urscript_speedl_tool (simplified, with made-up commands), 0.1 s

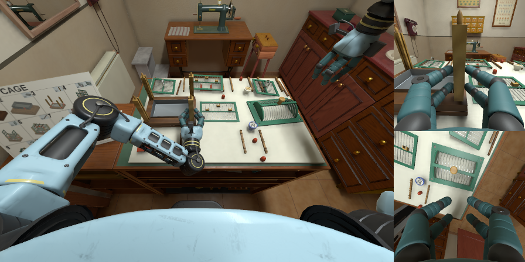R 440 279 398, 0 100 -1, 93 0 36, 26, tips 19 -21 130, 19 21 131, -19 21 131, -19 -21 131. L -23 437 365, -2 1 100, 100 0 2, 19, tips 19 17 130, 19 -18 131, -19 -18 131, -19 17 130. Base. Head 0 57. Camera 537, 0 84 54, 100 0 0

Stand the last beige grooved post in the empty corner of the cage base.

right: speedl(in_tool([-0.004, -0.002, -0.003, 0.00, 0.00, 0.00]), a=5)
right: rq_move(194)
right: set_thumb([0.000, 0.000, 0.000])
right: set_index([0.000, 0.000, 0.000])
right: set_middle([0.000, 0.000, 0.000])
right: set_ring([0.000, 0.000, 0.000])
left: speedl(in_tool([0.002, 0.007, -0.125, 0.00, 0.00, 0.00]), a=5)
left: rq_move(175)
left: set_thumb([0.000, 0.000, 0.000])
left: set_index([0.000, -0.012, 0.000])
left: set_middle([0.000, 0.000, 0.000])
left: set_ring([0.000, 0.000, 0.000])
set_base([0.000, 0.000, 0.00])
set_head([0.00, 0.00])
